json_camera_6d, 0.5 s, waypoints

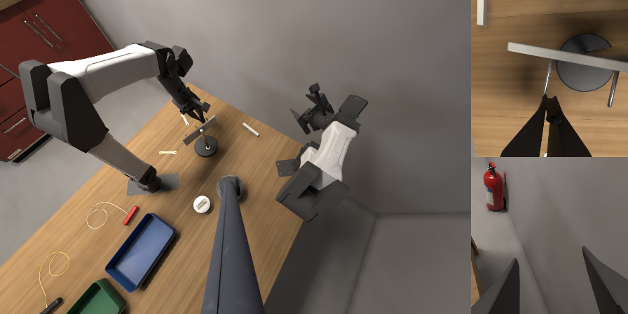R 255 -213 622, -26 -53 81, 71 -67 -22, 75. L -128 -142 606, 26 40 88, -72 69 -11, 8. Camera 619, 0 -36 -93
{"right": {"position": [0.255, -0.213, 0.622], "rotation": [-0.657, -0.518, -0.548, 0.709, -0.672, -0.215], "gripper": 0.075}, "left": {"position": [-0.128, -0.142, 0.606], "rotation": [0.650, 0.603, -0.463, -0.716, 0.690, -0.105], "gripper": 0.008}}

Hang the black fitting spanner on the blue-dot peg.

{"right": {"position": [0.255, -0.213, 0.622], "rotation": [-0.657, -0.517, -0.548, 0.709, -0.672, -0.215], "gripper": 0.075}, "left": {"position": [-0.116, -0.142, 0.606], "rotation": [0.648, 0.609, -0.458, -0.716, 0.693, -0.091], "gripper": 0.000}}
